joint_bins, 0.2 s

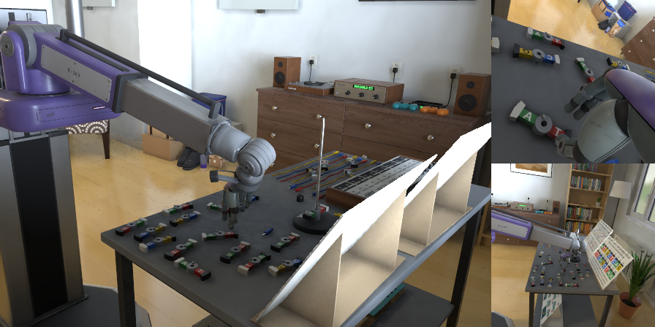R joints -9 74 247 23 -103 -132, 632 157 48, -6 -8 -100, -79 61 0, 29, tips 15 26 122, 24 70 122, 6 70 123, -9 31 78, -19 32 70. Torso joints 707. Base. Camera 1295 -597 525, -60 74 -31, 77 64 3

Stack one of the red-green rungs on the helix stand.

128 128 128 126 126 124 79 128 128 128 128 128 128 128 128 128 128 128 128 128 128 128 128 128 128 128
